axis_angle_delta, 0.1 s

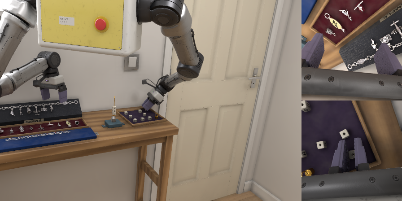R 528 -98 36, -29 58 -76, 89 46 0, 14. L 202 258 133, 2 -11 -99, 28 96 -10, 94. Base. Camera -922 -379 567, 93 16 -32, 20 -98 8

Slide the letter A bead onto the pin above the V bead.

right position: -0.7 0.3 2.9; rotation: -0.19 0.09 0.98 0.2; gripper: 1.0
left position: 0.0 0.0 0.0
base: 0.0 0.0 0.0
